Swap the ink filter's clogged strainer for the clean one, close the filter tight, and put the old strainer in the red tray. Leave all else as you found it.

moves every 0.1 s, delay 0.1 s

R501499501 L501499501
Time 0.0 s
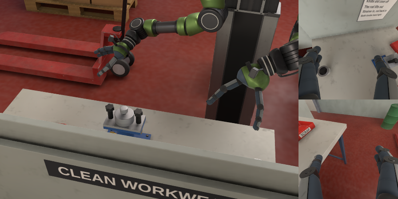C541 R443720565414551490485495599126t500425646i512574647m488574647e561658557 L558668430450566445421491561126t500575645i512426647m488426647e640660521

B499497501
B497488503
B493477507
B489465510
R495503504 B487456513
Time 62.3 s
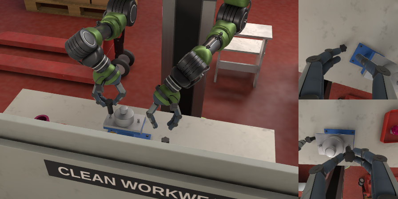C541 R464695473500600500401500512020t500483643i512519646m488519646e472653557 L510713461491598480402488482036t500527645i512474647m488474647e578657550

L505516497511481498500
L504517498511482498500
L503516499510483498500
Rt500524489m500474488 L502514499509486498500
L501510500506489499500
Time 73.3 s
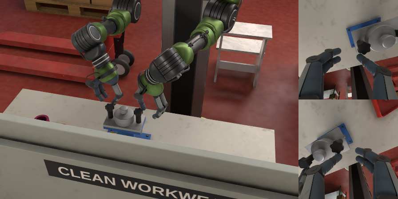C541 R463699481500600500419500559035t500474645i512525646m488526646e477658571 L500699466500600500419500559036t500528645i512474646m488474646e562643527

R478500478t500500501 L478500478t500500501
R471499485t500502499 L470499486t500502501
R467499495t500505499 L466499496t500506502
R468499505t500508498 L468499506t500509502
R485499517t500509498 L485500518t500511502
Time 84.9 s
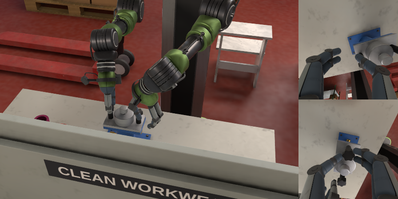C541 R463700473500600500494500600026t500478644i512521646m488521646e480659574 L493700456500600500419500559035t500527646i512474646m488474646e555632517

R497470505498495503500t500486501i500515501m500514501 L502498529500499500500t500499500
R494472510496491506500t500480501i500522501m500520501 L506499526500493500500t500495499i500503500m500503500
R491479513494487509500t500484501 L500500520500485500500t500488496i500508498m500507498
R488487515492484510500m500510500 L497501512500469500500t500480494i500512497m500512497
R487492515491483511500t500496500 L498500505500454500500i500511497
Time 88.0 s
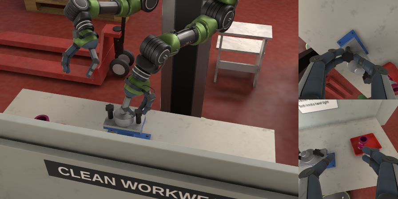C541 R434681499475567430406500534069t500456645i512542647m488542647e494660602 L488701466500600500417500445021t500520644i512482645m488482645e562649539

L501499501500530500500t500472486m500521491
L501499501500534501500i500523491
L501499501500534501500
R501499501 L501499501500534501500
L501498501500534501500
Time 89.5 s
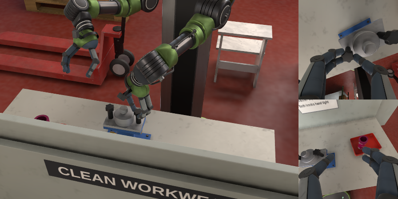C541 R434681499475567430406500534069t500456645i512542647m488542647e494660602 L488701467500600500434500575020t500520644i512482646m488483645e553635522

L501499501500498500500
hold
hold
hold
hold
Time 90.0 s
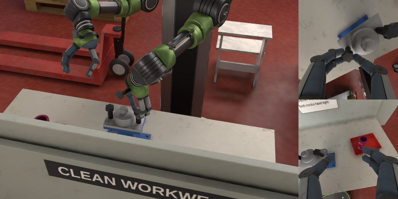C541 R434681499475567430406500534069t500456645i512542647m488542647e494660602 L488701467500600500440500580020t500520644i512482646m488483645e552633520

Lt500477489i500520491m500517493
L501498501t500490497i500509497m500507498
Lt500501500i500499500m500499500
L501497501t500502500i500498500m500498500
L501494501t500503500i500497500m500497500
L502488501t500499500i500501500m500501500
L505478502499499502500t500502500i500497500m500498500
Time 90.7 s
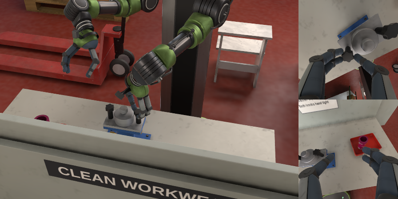C541 R434681499475567430406500534069t500456645i512542647m488542647e494660602 L488700467500600500440500580026t500523644i512480646m488480646e552633520

L509470503497499503500t500512500i500487500m500487500
L518472505493498507500t500522501i500478500m500478501
L527478508489497511500t500518501i500481500m500480501
L534486511487496514500
L536490511486495515500t500504500
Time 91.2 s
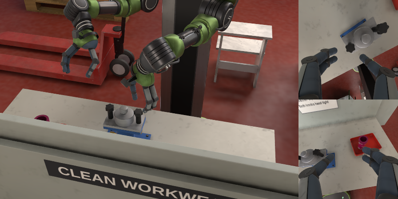C541 R434681499475567430406500534069t500456645i512542647m488542647e494660602 L493690467493599493438501579061t500540645i512462647m488462647e559642527

L536492511486495516500
L536493510485496515500
L535493510485496515500
L535493510485496515500
L535493510486495515500
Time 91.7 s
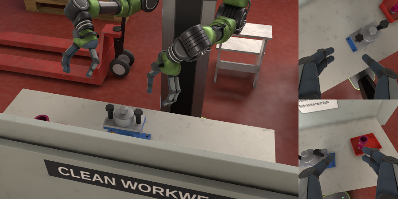C541 R434681499475567430406500534069t500456645i512542647m488542647e494660602 L507686471471591471433502574069t500544645i512458646m488457647e577656546

L535493510486495515500
L533493510486496515500
L531493510486496514500
L525495508489497511500
L519496506492497508500
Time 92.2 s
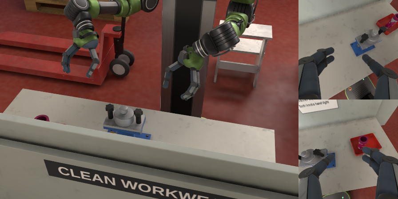C541 R435681499475567430406500534069t500456645i512542647m488542647e494660602 L522682474454574451428501569069t500544645i512458646m488457647e591661567

L511498503495498505500
hold
hold
hold
hold
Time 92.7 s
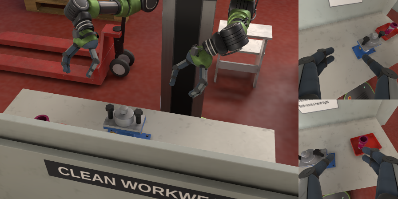C541 R434681499475567430406500534069t500456645i512542647m488542647e494660602 L526681475450567445426500567069t500544645i512458646m488457647e593661575

hold
hold
hold
L500500501
L499500501
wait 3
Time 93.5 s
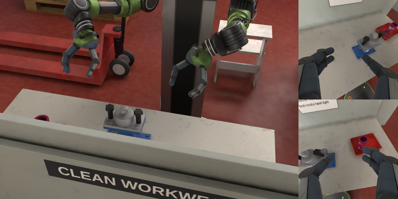C541 R434681499475567430406500534069t500456645i512542647m488542647e494660602 L526682475450567445426500567069t500544645i512458646m488457647e593661575

hold
hold
hold
hold
hold
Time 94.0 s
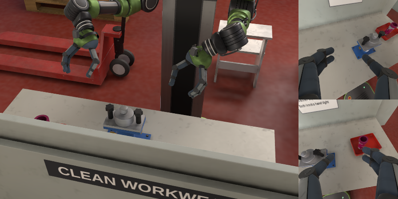C541 R434681499475567430406500534069t500456645i512542647m488542647e494660602 L526682475450567445426500567069t500544645i512458646m488457647e593661575

hold
hold
hold
hold
hold
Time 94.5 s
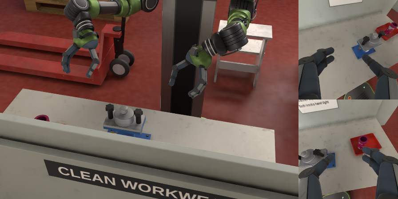C541 R434681499475567430406500534069t500456645i512542647m488542647e494660602 L526682475450567445426500567069t500544645i512458646m488457647e593661575

done
